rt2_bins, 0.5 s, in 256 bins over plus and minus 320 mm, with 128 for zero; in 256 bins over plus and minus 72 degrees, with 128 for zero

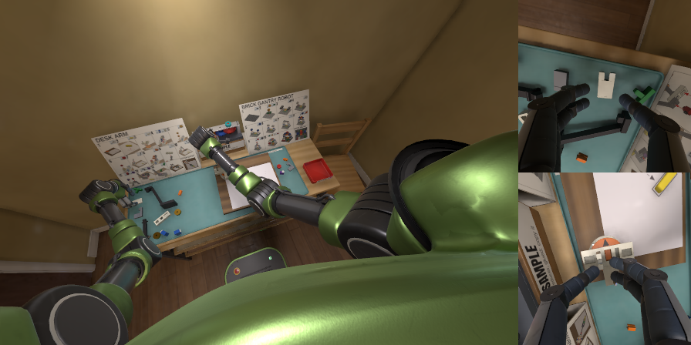R 638 -7 147, -12 -19 -98, -99 13 10, 14, tips 0 -16 145, 12 15 147, -12 15 147. L 614 484 57, -2 0 -100, 100 10 -2, 42, tips 0 30 146, 12 -29 147, -12 -29 147. Base. Camera 98 -19 891, 47 -17 -87, -33 -94 0

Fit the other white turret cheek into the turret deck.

0 111 118 126 166 172 63 221 128 128 128 128 128 128 128 128 128 128 128 128 128 128 128 171 128 128 128 128 128 128 128 128 128 128 128 128
